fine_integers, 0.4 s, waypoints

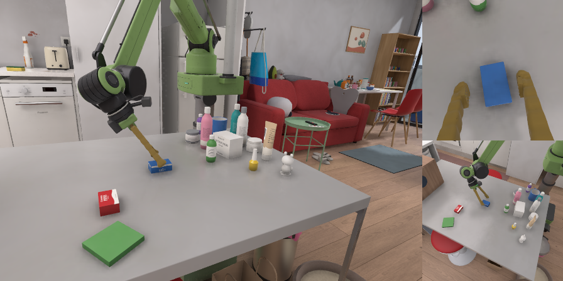R 479 647 43, -55 0 -84, 0 100 0, 70. Camera 646 1315 328, -44 -84 -32, -89 45 5
47922,64681,4327,52,-25594,31,7000

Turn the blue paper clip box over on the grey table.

47072,64985,2709,-40,-25700,45,7000
